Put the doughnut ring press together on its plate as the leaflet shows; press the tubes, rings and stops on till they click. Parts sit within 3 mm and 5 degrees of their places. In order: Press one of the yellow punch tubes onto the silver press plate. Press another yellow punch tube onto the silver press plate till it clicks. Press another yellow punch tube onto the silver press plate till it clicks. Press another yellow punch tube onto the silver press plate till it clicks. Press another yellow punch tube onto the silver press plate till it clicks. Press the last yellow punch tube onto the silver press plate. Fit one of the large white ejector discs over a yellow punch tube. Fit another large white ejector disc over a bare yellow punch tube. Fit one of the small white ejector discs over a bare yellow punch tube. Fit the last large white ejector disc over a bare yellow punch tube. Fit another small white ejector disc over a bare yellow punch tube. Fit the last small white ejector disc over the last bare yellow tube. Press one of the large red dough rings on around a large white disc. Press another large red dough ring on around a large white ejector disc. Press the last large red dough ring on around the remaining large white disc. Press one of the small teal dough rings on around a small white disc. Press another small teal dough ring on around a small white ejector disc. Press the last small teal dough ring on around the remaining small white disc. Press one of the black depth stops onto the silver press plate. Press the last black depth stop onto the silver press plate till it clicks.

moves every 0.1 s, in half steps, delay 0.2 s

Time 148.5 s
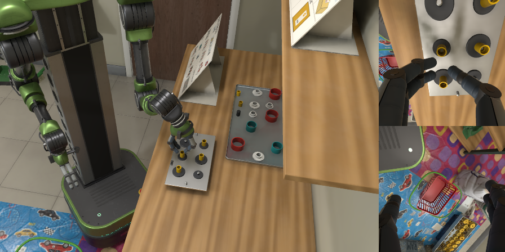C546 R379829487520594472554466423126t500425646i512574647m488574647e332747557 L503771482500600500595500470017t500518645i512484646m488484647e463767551

R498500496 L500498498
R498488496e492484499 L500488498e499488504
R498472498e492466499 L500470498e499470504
R498454498e490450497 L500454496e500454504
R498446498e490444497 L500446496e500448502
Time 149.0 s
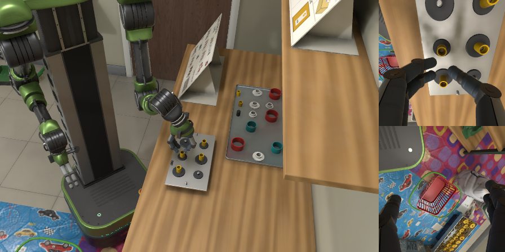C546 R379828487520594472554466423126t500425646i512574647m488574647e332747557 L503770482500600500595500470017t500518645i512484646m488484647e463767551

R498448496e490444497 L500448496e500448504
R500458496e492450497 L500458498e499454508
Re492466497 Le497470510
hold
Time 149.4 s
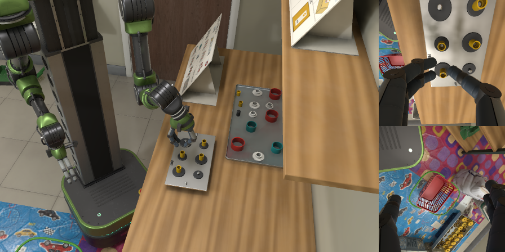C546 R379819487520594472554466423126t500425646i512574647m488574647e332738557 L503760482500600500595500470017t500518645i512484646m488484647e463759550

R498500496
L500500496
hold
hold
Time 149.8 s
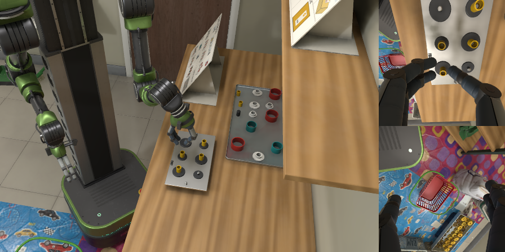C546 R379817487520594472554466423126t500425646i512574647m488574647e332734557 L503758482500600500595500470017t500518645i512484646m488484647e463755551

L507500509500494500500t500502500i500498500m500498500
L515500526500486500500
L530502549500474500500m500498500
L543502567500466500500
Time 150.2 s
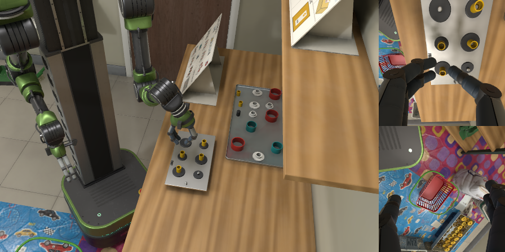C546 R379817487520594472554466423126t500425646i512574647m488574647e332734557 L503758482500600500596500471018t500518645i512483646m488484647e463755551

L554502580502458500500
L561502585502456500500
L565502585502454500500
L567502582502454500500
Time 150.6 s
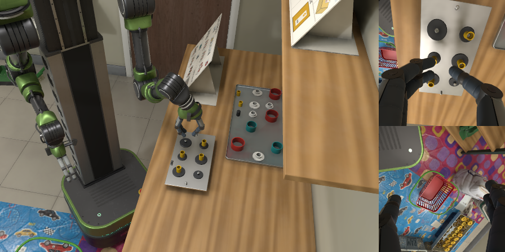C546 R379817487520594472554466423126t500425646i512574647m488574647e332734557 L511758495500600499600500492021t500520645i512482646m488482647e463755556

L570500578502454500500
L572500578502454500500
L576500575502454498500
L578500573502454498500
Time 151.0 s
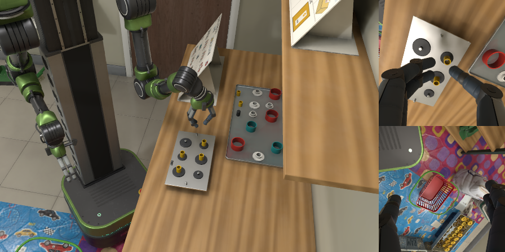C546 R379817487520594472554466423126t500425646i512574647m488574647e332734557 L523758510499600500598501519021t500520645i512482646m488482647e464756559

L579502571502456498500
L581506568502456500500
L581512568502454500500
L579518571502454500500
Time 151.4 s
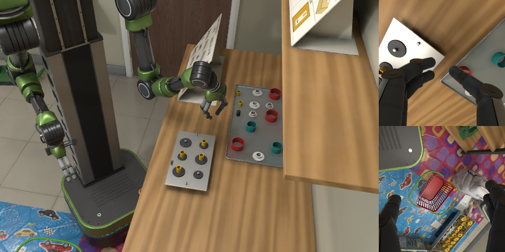C546 R379817487520594472554466423126t500425646i512574647m488574647e332734557 L536758523500600500589500545021t500520645i512482646m488482647e468755559

L576524573502454500500
L574530575502454498500
L570536580500454498500
L567540582500454498500
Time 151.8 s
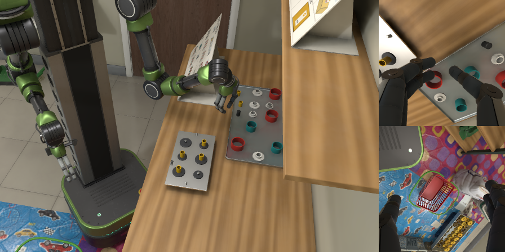C546 R379817487520594472554466423126t500425646i512574647m488574647e332734557 L550762535499600500574501567021t500520645i512482646m488482647e475754558

L561544587502456500500
L558546590502456500500
L552546592502454500500
L546548595502454498500
